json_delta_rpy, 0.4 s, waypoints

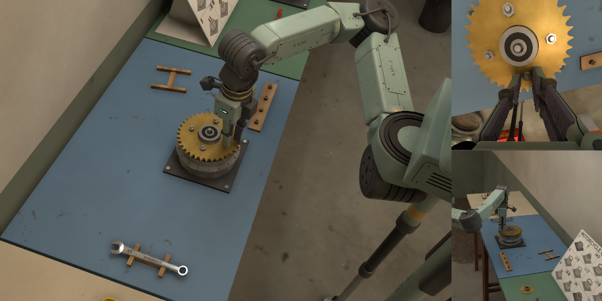R 576 -1 108, 0 0 -100, -11 -99 0, 18. Base. Camera 337 621 903, 23 -57 -79, -89 -46 8

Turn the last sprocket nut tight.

{"arm": {"position": {"x": 0.0, "y": -0.7, "z": 0.2}, "rotation": {"roll": -0.3, "pitch": 0.2, "yaw": 5.2}, "grip": 0.07}, "base": {"forward": 0.1, "left": 0.0, "turn_left": 0.0}}
